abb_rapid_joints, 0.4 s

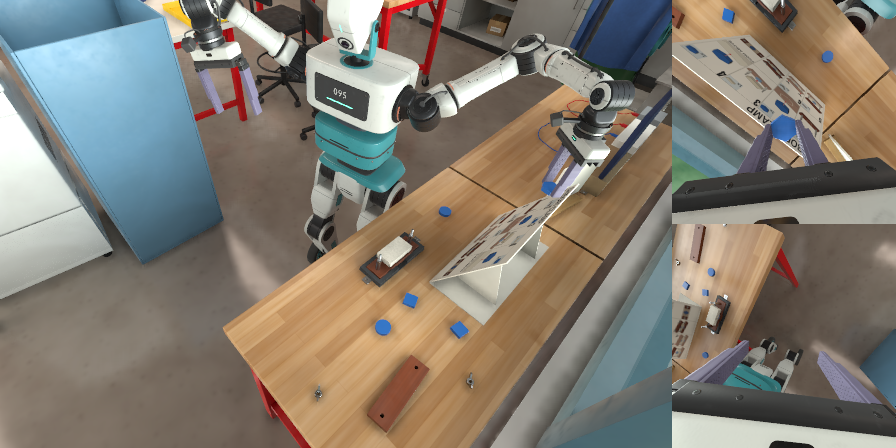R joints 141 38 -112 88 -40 94 -143, 420 -155 394, -3 26 -97, 19 -95 -26, 128. L joints 52 147 -58 93 121 -96 -94, 60 642 317, 0 1 -100, -77 -64 0, 42. Torso joints 384. Base. Camera 989 588 948, -55 -37 -75, -60 80 4
T_ROB_R: MoveAbsJ [141.0,38.2,-112.1,87.5,-40.0,93.8,-143.4], vmax, fine, tool0;
T_ROB_R: g_MoveTo 128.0;
T_ROB_L: MoveAbsJ [52.2,147.1,-58.0,92.7,121.2,-96.4,-93.9], vmax, fine, tool0;
T_ROB_L: g_MoveTo 42.1;
Set_torso [384.1];
Set_base [0.0,0.0,0.0];

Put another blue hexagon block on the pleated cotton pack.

T_ROB_R: MoveAbsJ [141.0,38.2,-112.1,87.5,-40.1,93.8,-143.4], vmax, fine, tool0;
T_ROB_L: MoveAbsJ [72.4,146.6,-60.1,116.2,112.2,-101.0,-67.7], vmax, fine, tool0;
T_ROB_L: g_MoveTo 32.1;
Set_base [0.3,0.0,0.0];
